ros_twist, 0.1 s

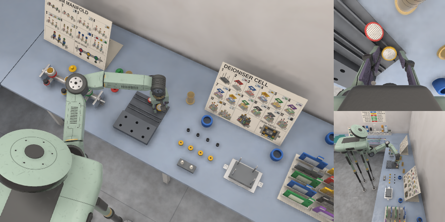R 673 -254 35, 0 0 -100, 51 -86 0, 48. Base. Camera -63 -516 1771, 38 12 -92, 25 -97 -2

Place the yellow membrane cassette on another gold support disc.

twist: {linear: {x: 0.000, y: 0.000, z: 0.000}, angular: {x: 0.00, y: 0.00, z: 0.00}}
gripper: {position: 0.035}
cmd_vel: {linear: {x: 0.000, y: 0.000}, angular: {z: 0.00}}
